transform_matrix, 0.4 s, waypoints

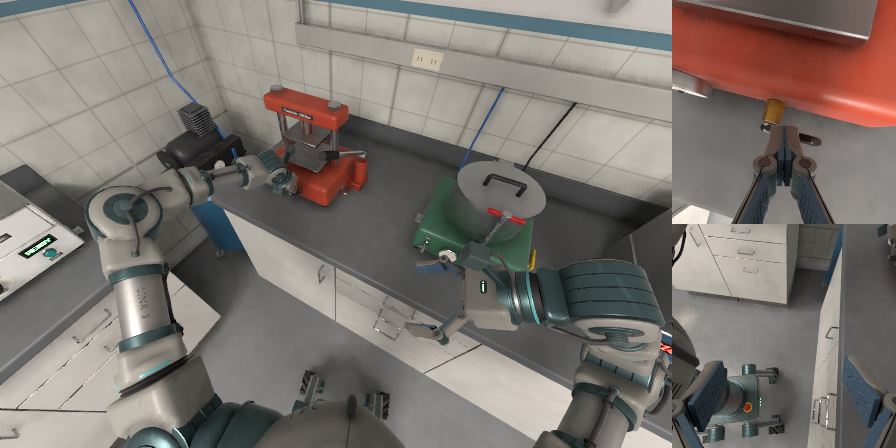R 304 -69 1182, 8 76 -64, 100 -9 2, 96. L 689 310 978, 53 3 -85, -6 -99 -8, 0. Base. Camera 120 19 1579, 60 14 -79, 24 -97 0
right matrix: 0.043 0.996 0.076 0.304 0.638 -0.086 0.765 -0.069 0.769 0.015 -0.640 1.182; gripper: 0.096
left matrix: 0.847 -0.062 0.527 0.689 -0.094 -0.995 0.034 0.310 0.523 -0.079 -0.849 0.978; gripper: 0.000
base: 0.000 0.000 0.000

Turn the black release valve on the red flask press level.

right matrix: 0.043 0.996 0.076 0.304 0.639 -0.086 0.764 -0.070 0.768 0.016 -0.640 1.182
left matrix: 0.849 -0.063 0.525 0.682 -0.093 -0.995 0.032 0.291 0.521 -0.076 -0.850 0.955
